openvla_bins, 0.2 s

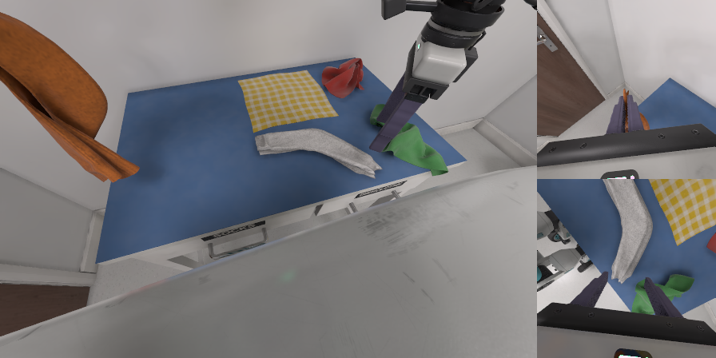R 241 -104 389, 0 53 85, 44 -76 48, 84. L -323 -167 174, -67 19 71, 31 -80 51, 6. Base. Head -19 58. Camera 1138, 0 -53 -85

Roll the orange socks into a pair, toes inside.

128 128 128 128 128 128 167 124 130 127 128 139 146 14 128 128 128 128 128
